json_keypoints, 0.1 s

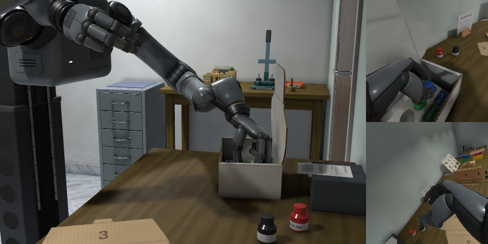R 472 -335 1162, 80 38 -46, 43 -90 1, 40, tips 16 18 124, 26 75 124, 6 75 124, -13 40 67. L 619 -62 855, -3 -41 -91, -97 23 -7, 20, tips 17 -28 124, 25 -66 125, 6 -64 124, -14 -43 57. Base. Camera 870 -1020 1192, -39 89 -22, 92 40 -1
{"right": {"points": [376.0, -380.9, 1217.3, 459.3, -308.0, 1162.1, 485.5, -362.2, 1162.8], "thumb": [16.3, 18.4, 123.6], "index": [26.1, 75.1, 124.4], "middle": [5.6, 74.9, 124.3], "ring": [-13.1, 40.2, 66.6]}, "left": {"points": [622.3, -13.0, 964.1, 599.1, -57.4, 853.2, 638.2, -66.5, 856.0], "thumb": [17.0, -28.2, 123.6], "index": [25.2, -65.6, 125.0], "middle": [5.6, -64.3, 124.4], "ring": [-13.6, -43.0, 56.5]}, "base": [0.0, 0.0, 0.000]}

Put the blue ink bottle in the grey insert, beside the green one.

{"right": {"points": [376.3, -380.9, 1217.4, 459.5, -307.9, 1162.1, 485.7, -362.2, 1162.8], "thumb": [16.2, 18.4, 123.5], "index": [26.0, 75.4, 124.4], "middle": [5.6, 75.1, 124.1], "ring": [-13.1, 40.3, 66.7]}, "left": {"points": [621.6, -13.4, 965.9, 596.5, -57.5, 854.9, 639.2, -67.5, 858.0], "thumb": [17.0, -26.2, 123.5], "index": [25.2, -67.6, 125.0], "middle": [5.6, -67.3, 124.4], "ring": [-13.4, -42.7, 56.5]}}
